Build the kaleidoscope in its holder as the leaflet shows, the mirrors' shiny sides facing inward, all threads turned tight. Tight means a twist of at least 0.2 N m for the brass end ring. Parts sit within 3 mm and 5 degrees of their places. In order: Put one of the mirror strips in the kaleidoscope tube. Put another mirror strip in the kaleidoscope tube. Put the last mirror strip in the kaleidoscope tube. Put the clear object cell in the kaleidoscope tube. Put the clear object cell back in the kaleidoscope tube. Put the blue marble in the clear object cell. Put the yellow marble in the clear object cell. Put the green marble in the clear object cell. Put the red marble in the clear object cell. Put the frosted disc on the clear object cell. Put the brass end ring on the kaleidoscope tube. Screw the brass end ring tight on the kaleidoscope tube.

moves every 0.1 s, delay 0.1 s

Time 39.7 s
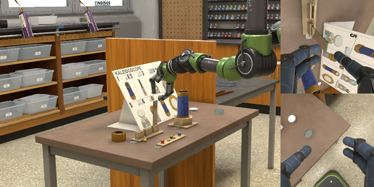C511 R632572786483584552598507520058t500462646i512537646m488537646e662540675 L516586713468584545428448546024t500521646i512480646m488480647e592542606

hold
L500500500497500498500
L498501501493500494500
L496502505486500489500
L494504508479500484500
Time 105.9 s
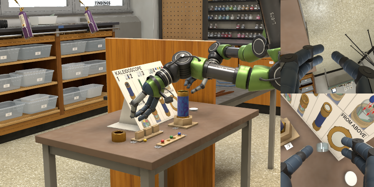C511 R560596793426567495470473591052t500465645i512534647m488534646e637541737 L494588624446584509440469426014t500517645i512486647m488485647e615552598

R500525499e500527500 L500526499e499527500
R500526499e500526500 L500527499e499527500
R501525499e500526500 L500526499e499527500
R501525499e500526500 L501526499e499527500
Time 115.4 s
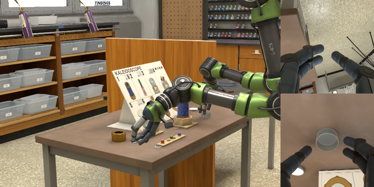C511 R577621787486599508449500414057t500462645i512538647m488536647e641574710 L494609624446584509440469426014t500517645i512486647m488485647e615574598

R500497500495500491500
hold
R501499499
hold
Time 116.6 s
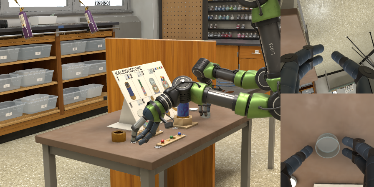C511 R578624786499600500457499410053t500465645i512535647m488534647e636572715 L494609624446584509440469426014t500517645i512486647m488485647e615574598

Rt500501500i500499499m500499500
Ri500499500
Rt500503500i500496500m500497500
Rt500504500m500495500
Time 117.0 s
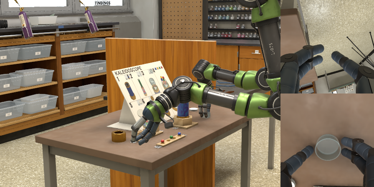C511 R578626787500600499457499410050t500466645i512533646m488533646e636572715 L494609624446584509440469426014t500517645i512486647m488485647e615574598

Rt500504500i500495500
R500499499t500504500i500495500m500495500
Rt500504500i500495500m500495500
Rt500499500i500495500m500499500
Rt500504499i500497499m500498499
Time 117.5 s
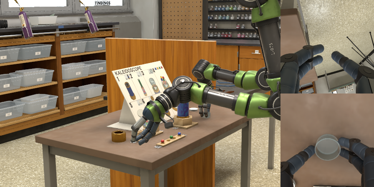C511 R578625786500600499457499410040t500470645i512528647m488528647e636572715 L494609624446584509440469426014t500517645i512486647m488485647e615574598

Rt500509498i500494499m500494499
R501498499t500515497i500492498m500491498
R501495499t500513497i500491498
R501490499t500513496i500489497m500489497
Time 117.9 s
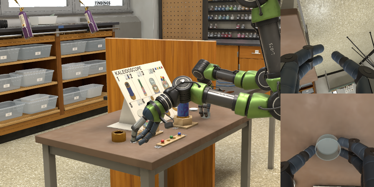C511 R578625786500600500457499410038t500472645i512527647m488527646e636572715 L494609624446584509440469426014t500517645i512486647m488485647e615574598

R501481500
R501475500
R501475500t500512497
R501481499
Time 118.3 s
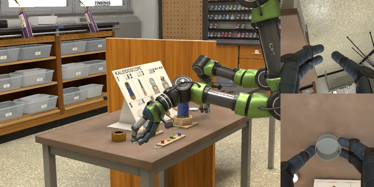C511 R578619787499600500457499410038t500472645i512527647m488527646e636572715 L494609624446584509440469426014t500517645i512486647m488485647e615574598

R501489499
hold
hold
hold
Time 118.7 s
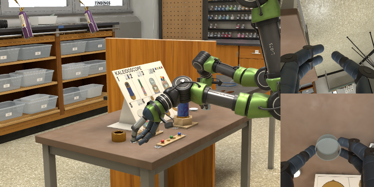C511 R578615786500600500457499410038t500472645i512527647m488527646e636572715 L494609624446584509440469426014t500517645i512486647m488485647e615574598

R498495497500499500500
R495490494500497500500
R489480487500494500500
R484472481500492500500
R478463475500489500500
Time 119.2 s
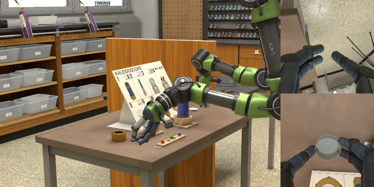C511 R576611784500600500461499408038t500472645i512527647m488527646e635572715 L494609624446584509440469426014t500517645i512486647m488485647e615574598

R474457471500487500500
R472453469500486500500
R472452468500485500500
R472453468500485500500
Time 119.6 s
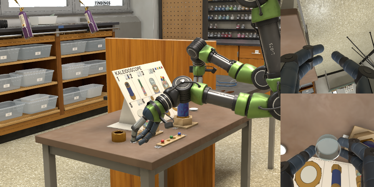C511 R566597774500600500475500403038t500472645i512527647m488527646e631571713 L494609624446584509440469426014t500517645i512486647m488485647e615574598

R471456467499485500500
R469464465499485500500
R468475463499486500500
R469488464500487500500
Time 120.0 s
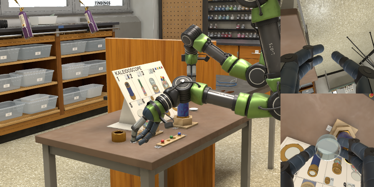C511 R556583763500600500493500400038t500472645i512527647m488527646e624568712 L494609624446584509440469426014t500517645i512486647m488485647e615574598

R472499468500489500500
R479504475500491500500
R486505483
R493503490500497501500
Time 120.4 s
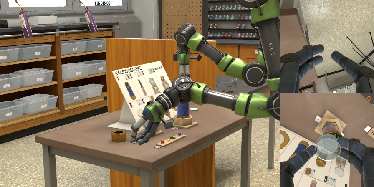C511 R546582752501600500506500400038t500472645i512527647m488527646e619566709 L494609624446584509440469426014t500517645i512486647m488485647e615574598

hold
hold
R501500500
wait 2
R503501499
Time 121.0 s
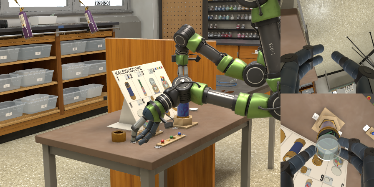C511 R545583751500600500508500400038t500472645i512527647m488527646e619566708 L494609624446584509440469426014t500517645i512486647m488485647e615574598

R505502499499500500500
R505504498
R504505499
R503506499
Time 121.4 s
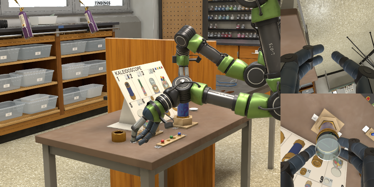C511 R546584751500600499508499400038t500472645i512527647m488527646e620567708 L494609624446584509440469426014t500517645i512486647m488485647e615574598

R502506499
R502506499
R501507500
R501506500
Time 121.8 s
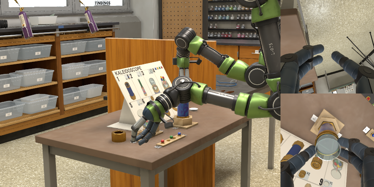C511 R546586750500600499508499400038t500472645i512527647m488527646e621568707 L494609624446584509440469426014t500517645i512486647m488485647e615574598

hold
R501499500
hold
hold
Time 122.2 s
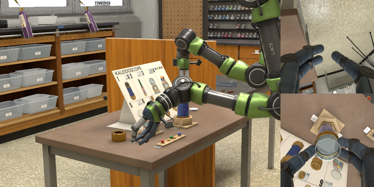C511 R546587750500600499508499400038t500472645i512527646m488527646e621568707 L494609624446584509440469426014t500517645i512486647m488485647e615574598

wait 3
Rt500511497i500490497m500491498
Rt500505499i500496499m500496499
Rt500499500i500501500m500501500
Rt500498500i500502500m500502500
Rt500497500i500503500m500503500
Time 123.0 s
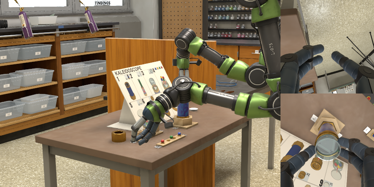C511 R546587750500600499508499400041t500470645i512528646m488529646e621568707 L494609624446584509440469426014t500517645i512486647m488485647e615574598

Rt500497500i500504500m500504500
Rt500495500i500506500m500505500
hold
Ri500503500
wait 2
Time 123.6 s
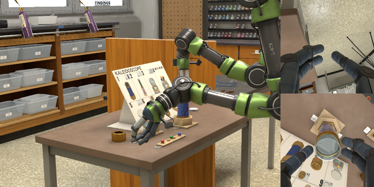C511 R546587750500600499508499400052t500465645i512534646m488534646e621568707 L494609624446584509440469426014t500517645i512486647m488485647e615574598

hold
R502496499 L503500503503498499500t500503500i500496500m500497500
R502492499 L506500507506495497500
R501485499 L510500514511490494500t500502500i500497500
R501481500 L514501520516485491500
R501480500 L518502528521479489500
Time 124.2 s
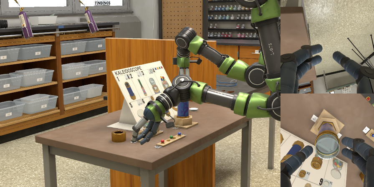C511 R546585750500600499508499400052t500465645i512534646m488534646e621567707 L496609626448585511443475422020t500519645i512482647m488483647e613574598

R503483501501500500500 L521503533524475487500
R510488504504502501500 L523502536525473487500
R520495507508505502500 L525503537526472488500
R534502511512508504500 L526503538526472490500
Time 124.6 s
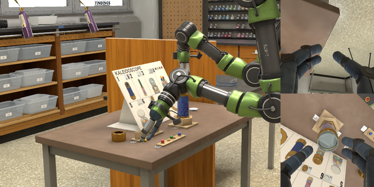C511 R547579751499600501507501400052t500465645i512534646m488534646e619567708 L502610636455587521465504406020t500519645i512482647m488482647e607576599

R545507515514511506500 L527503538527471491500
R554512520514513507500 L526503538528472491500
R559516522513515507500 L526504537528472491500
R561519524512516507500 L526504537528472489500
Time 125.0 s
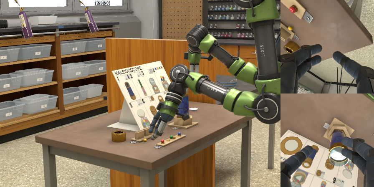C511 R560581756494599516495515401052t500465645i512534646m488534646e632573704 L511611650455583533500537407020t500519645i512482647m488482647e604576598

R561520523511516507500 L526504538527473487500
R561521524510516507500 L525504538526473484500
R561521523509515508500 L525504538525474481500
R561521524508515508500 L524504538523474478500
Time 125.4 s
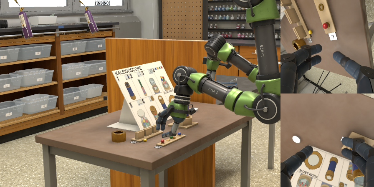C511 R581588764490595530475527407052t500465645i512534646m488534646e652577698 L520613663454577543535561428020t500519645i512482647m488482647e604576597

R561521523507515508500 L524503538521475476500
R561521523507515508500 L524503539519474475500
R561521523506515509500 L525503539516474474500
R561521524506515509500 L524503539513473473500
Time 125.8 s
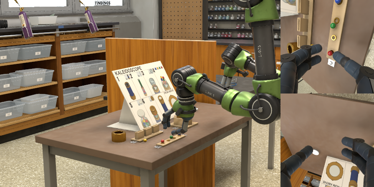C511 R602595773487591540456531416052t500465645i512534646m488534646e667578689 L528614676460577549569561460020t500519645i512482647m488482647e601577599

R561520523506515509500 L524503538510473472500
R556519521505513509500 L522503535508475473500
R549517518505511508500 L520502531506477476500
R537513514503509506500 L515501524504483482500
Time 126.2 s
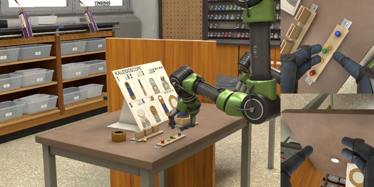C511 R622602781485587548439530426052t500465645i512534646m488534646e675576677 L536615690469583547592538493020t500519645i512482647m488482647e596578603

R525508509503506504500 L510501516503488488500
R514504504 L505500508502494493500
L503500503501497497500
R502500500
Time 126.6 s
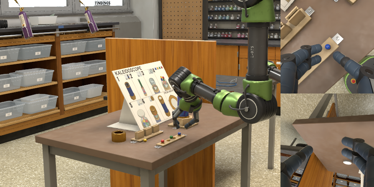C511 R632606786483584552432528433052t500465645i512534646m488534646e674575672 L541616696476586546597522510020t500519645i512482647m488482647e593578605

hold
hold
hold
hold
L499503501
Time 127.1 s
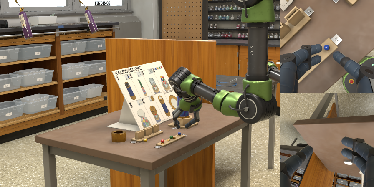C511 R633606786483584552432528433052t500465645i512534646m488534646e674575671 L541616697477586546597521511020t500519645i512482647m488482647e593578605

L497507503
L495514507
L494518509
L494519510
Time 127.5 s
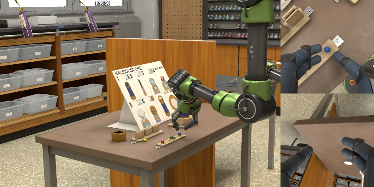C511 R633606786483584552432528433052t500465645i512534646m488534646e674575671 L540619698477586546597521511020t500519645i512482647m488482647e592578606

L495517509
L497512506
L498508504
hold
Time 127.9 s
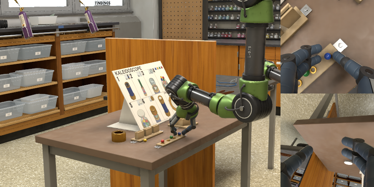C511 R633606786483584552432528433052t500465645i512534646m488534646e674575672 L538624701477586546597521511019t500518645i512482647m488482647e590578608

hold
Lt500498501i500504500m500504500
Lt500497501i500505500m500505500
Li500505500m500505500
